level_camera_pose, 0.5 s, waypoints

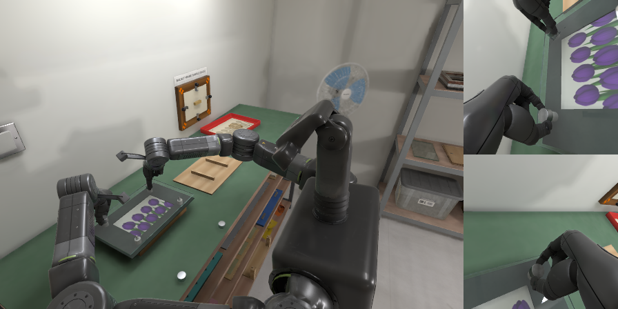R -307 575 766, -16 99 -5, -32 0 95, 10, tips 13 29 124, 16 63 125, 7 45 63, -10 42 56, -22 41 51. L -401 576 588, -21 98 -1, 6 0 -100, 9, tips 16 -30 124, 15 -64 125, 7 -45 62, -10 -43 56, -22 -42 51. Base. Camera 652, 1 50 87, 100 -1 0
R423644442484599495468500595010t500500500i500500500m500500500r500500500l500500500 L400644397479598499506500400009t500500500i500500500m500500500r500500500l500500500 B500500500

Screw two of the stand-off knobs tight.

R423644441485599495469500595014t500497500i500503500r500499500l500499500 L400644397479598500502501400014t500503500i500496500
